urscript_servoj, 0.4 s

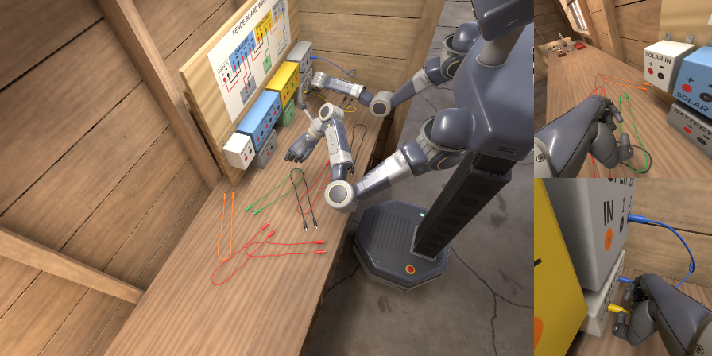R joints -7 48 18 48 -52 -69 104, 695 -335 59, 49 -3 -87, -6 -100 0, 11, tips 18 29 106, 17 65 108, 6 44 74, -10 41 65, -22 39 58. L joints 35 67 -80 100 22 -109 129, 555 200 180, 41 -12 -90, -29 -96 0, 11, tips 17 -29 106, 18 -66 108, 6 -44 74, -10 -40 66, -21 -39 60. Torso joints 635. Base. Camera 201 833 1047, 37 -46 -81, -88 -44 -16
servoj([-0.1223, 0.8404, 0.3089, 0.8359, -0.9090, -1.1975, 1.8088]) # right
rq_move(227) # right
set_thumb([0.018, 0.029, 0.106]) # right
set_index([0.017, 0.065, 0.108]) # right
set_middle([0.006, 0.044, 0.074]) # right
set_ring([-0.010, 0.041, 0.065]) # right
set_little([-0.022, 0.039, 0.058]) # right
servoj([0.6068, 1.1651, -1.3876, 1.7520, 0.3920, -1.9110, 2.2490]) # left
rq_move(227) # left
set_thumb([0.017, -0.029, 0.106]) # left
set_index([0.018, -0.066, 0.108]) # left
set_middle([0.006, -0.044, 0.074]) # left
set_ring([-0.010, -0.040, 0.066]) # left
set_little([-0.021, -0.039, 0.060]) # left
set_torso([0.635])
set_base([0.000, 0.000, 0.0000])

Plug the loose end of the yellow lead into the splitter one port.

servoj([-0.1860, 0.5540, 0.3420, 1.3599, -0.6561, -1.2001, 1.4344]) # right
rq_move(226) # right
set_index([0.017, 0.066, 0.108]) # right
set_ring([-0.010, 0.040, 0.065]) # right
set_little([-0.021, 0.040, 0.059]) # right
servoj([0.6065, 1.1653, -1.3875, 1.7530, 0.3919, -1.9120, 2.2494]) # left
rq_move(225) # left
set_ring([-0.010, -0.040, 0.065]) # left
set_base([0.000, 0.000, -0.0004])
